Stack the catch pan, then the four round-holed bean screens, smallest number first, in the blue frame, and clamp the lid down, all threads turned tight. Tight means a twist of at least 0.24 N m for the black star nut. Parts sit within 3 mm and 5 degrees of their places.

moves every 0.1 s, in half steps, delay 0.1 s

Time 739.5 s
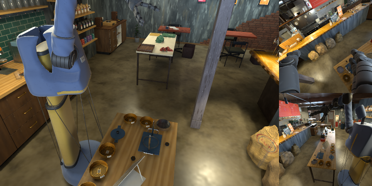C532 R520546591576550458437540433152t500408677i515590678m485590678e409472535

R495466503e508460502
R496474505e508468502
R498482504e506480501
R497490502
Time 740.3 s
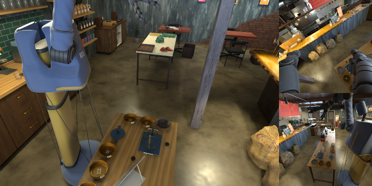C532 R520541591576550458437540433152t500408677i515590678m485590678e410464535

B500499500
B496494500
B491484500
B486473500
B481464500
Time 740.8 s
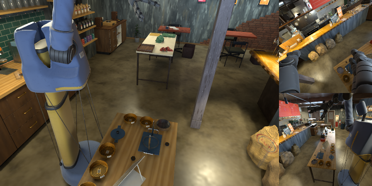C532 R518541588576550458437540433152t500408677i515590678m485590678e406464528

B476457500
B473451500
B473449500
B473450500
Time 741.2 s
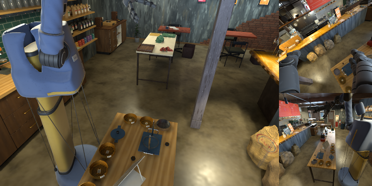C532 R508540566576550458437540433152t500408677i515590678m485590678e397464508

B475454500
B478460500
B483468500
B488477500
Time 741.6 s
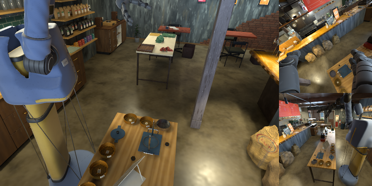C532 R501540548576550458437540433152t500408677i515590678m485590678e391465494

B493488500
hold
hold
hold
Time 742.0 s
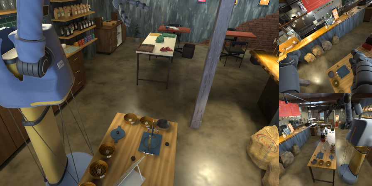C532 R498541543576550458437540433152t500408677i515590678m485590678e389465488

hold
hold
R493496497 E504504
E521524
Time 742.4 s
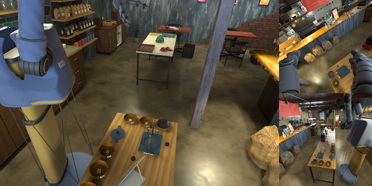C532 R498541543576550458437540433152t500408677i515590678m485590678e388464487

E548554
E574582
E585594
E576584
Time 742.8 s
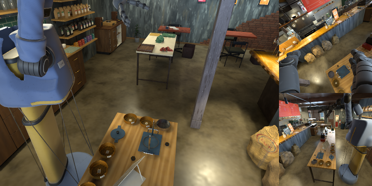C532 R498541543576550458437540433152t500408677i515590678m485590678e388465488

E550556
hold
hold
hold
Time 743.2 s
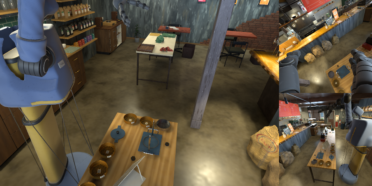C532 R498541543576550458437540433152t500408677i515590678m485590678e388464487

hold
hold
R496498503
R496500503t500504500i500496500m500496500
